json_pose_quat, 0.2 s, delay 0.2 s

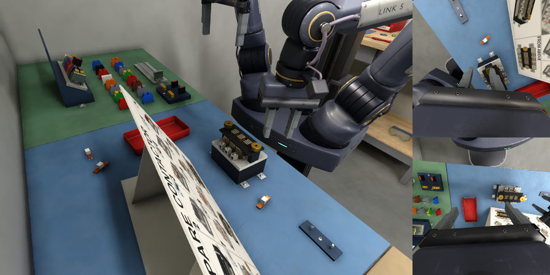R 363 -103 315, 0 0 -100, 0 100 0, 110. L 423 146 176, 0 0 -100, 74 -67 0, 38. Camera 834 342 479, -55 -56 -61, -74 67 5
{"right": {"position": [0.363, -0.103, 0.315], "rotation": [0.001, 0.000, -1.000, 0.000], "gripper": 0.110}, "left": {"position": [0.423, 0.146, 0.176], "rotation": [0.002, -0.913, -0.407, 0.000], "gripper": 0.038}}

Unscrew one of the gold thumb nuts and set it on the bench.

{"left": {"position": [0.426, 0.116, 0.160], "rotation": [-0.001, -1.000, -0.001, 0.002]}}
